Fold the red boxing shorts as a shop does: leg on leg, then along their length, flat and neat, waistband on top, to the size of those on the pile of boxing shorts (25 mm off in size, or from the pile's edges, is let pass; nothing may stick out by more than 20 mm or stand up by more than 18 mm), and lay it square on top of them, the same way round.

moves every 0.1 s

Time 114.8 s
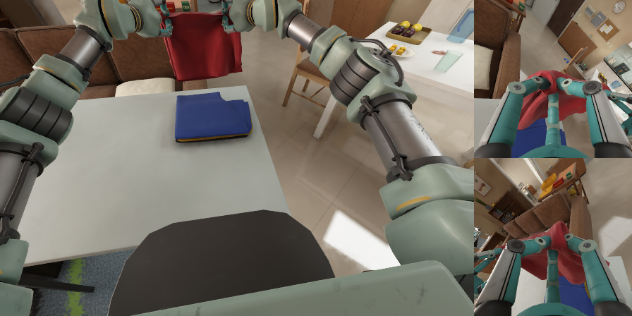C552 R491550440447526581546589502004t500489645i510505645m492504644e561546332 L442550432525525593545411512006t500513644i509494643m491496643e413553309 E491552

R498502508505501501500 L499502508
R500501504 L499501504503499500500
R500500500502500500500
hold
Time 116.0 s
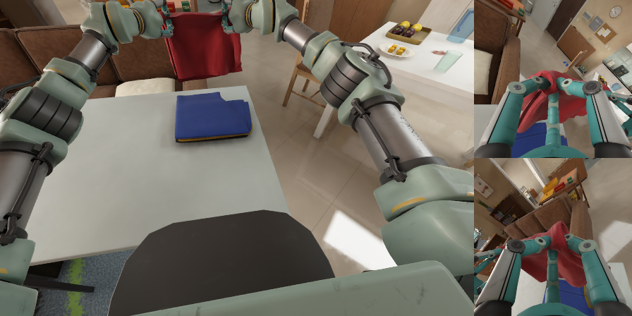C552 R491551442447522582546589505004t500489645i510505645m492504644e556548332 L442551434524522594545411510006t500513644i509494643m491496643e416553310 E491552

L501497495
L501497494
hold
hold
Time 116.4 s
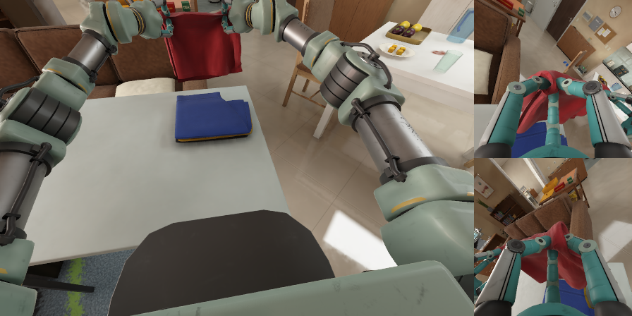C552 R491551442447522582546589505004t500489645i510505645m492504644e556548332 L442551434524522594545411510006t500513644i509494643m491496643e415554310 E491552

hold
hold
hold
hold
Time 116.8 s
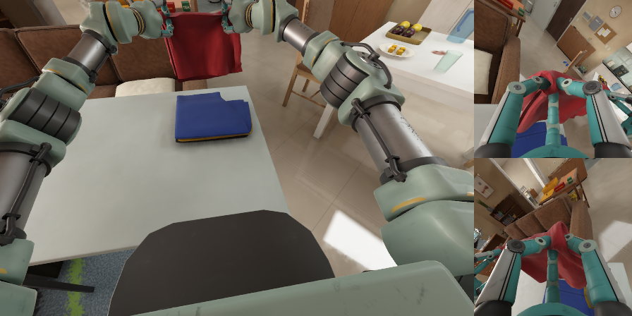C552 R491551442447522582546589505004t500489645i510505645m492504644e557548332 L442551434524522594545411510006t500513644i509494643m491496643e415554310 E491552

hold
hold
hold
hold
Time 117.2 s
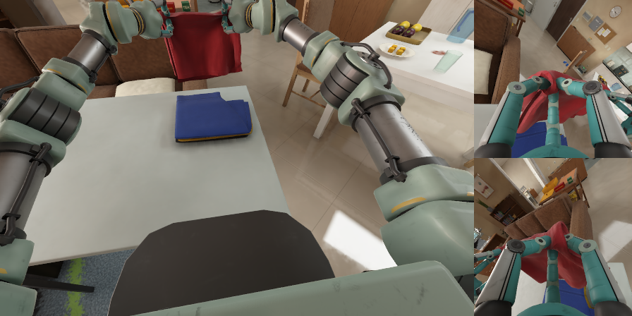C552 R491551442447522582546589505004t500489645i510505645m492504644e557548332 L442551434524522594545411510006t500513644i509494643m491496643e415554310 E491552

hold
hold
hold
hold
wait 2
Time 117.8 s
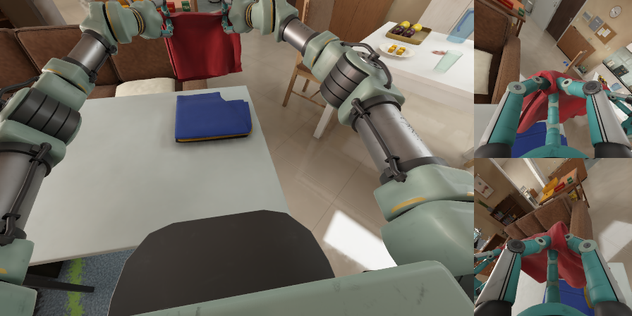C552 R491551442447522582546589505004t500489645i510505645m492504644e557548332 L442551434524522594545411510006t500513644i509494643m491496643e415554310 E491552

hold
hold
hold
R500499496 L501499497
R500501496 L501500497
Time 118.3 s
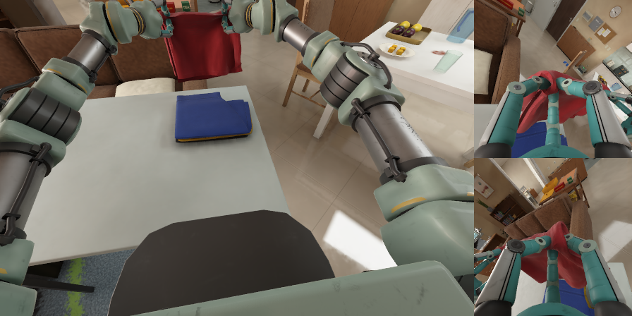C552 R491551442447522582546589505004t500489645i510505645m492504644e556548332 L442551434524522594545411510006t500513644i509494643m491496643e415554310 E491552

R500503497501500500500 L501503498501500501500
R500506498 L500505498
R500508498 L500509499502500500500
R500511499502500501500 L500511499502500500500
